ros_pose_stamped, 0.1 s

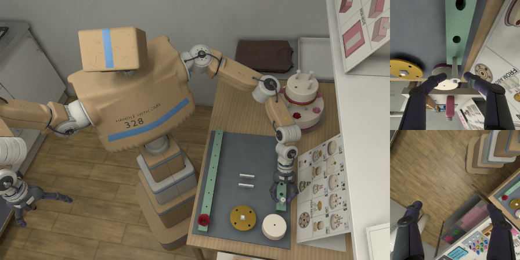R 307 -433 486, 0 0 -100, 0 100 0, 126, tips 0 -74 146, 0 74 147. L 549 345 93, 44 -29 -85, 54 84 -1, 33, tips 0 25 146, 0 -24 146. Base. Camera 863 -104 1322, -55 20 -81, 48 87 -11
right_pose: {position: {x: 0.3068, y: -0.4328, z: 0.4861}, orientation: {x: 0.000, y: -1.000, z: 0.000, w: 0.001}}
right_gripper: {position: 0.1261}
right_thumb: {thumb_x: 0.0000, thumb_y: -0.0744, thumb_z: 0.1461}
right_index: {index_x: 0.0000, index_y: 0.0736, index_z: 0.1467}
left_pose: {position: {x: 0.5486, y: 0.3455, z: 0.0931}, orientation: {x: 0.272, y: 0.923, z: -0.080, w: 0.259}}
left_gripper: {position: 0.0328}
left_thumb: {thumb_x: 0.0000, thumb_y: 0.0255, thumb_z: 0.1456}
left_index: {index_x: 0.0000, index_y: -0.0240, index_z: 0.1464}
base: {forward: 0.0000, left: 0.0000, turn_left: 0.000}

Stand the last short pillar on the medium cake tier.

right_pose: {position: {x: 0.3066, y: -0.4329, z: 0.4861}, orientation: {x: 0.000, y: -1.000, z: 0.000, w: 0.001}}
left_pose: {position: {x: 0.5479, y: 0.3457, z: 0.0858}, orientation: {x: 0.271, y: 0.923, z: -0.079, w: 0.260}}
left_gripper: {position: 0.0244}
left_thumb: {thumb_x: 0.0000, thumb_y: 0.0214, thumb_z: 0.1456}
left_index: {index_x: 0.0000, index_y: -0.0189, index_z: 0.1464}
base: {forward: 0.0001, left: -0.0001, turn_left: 0.000}
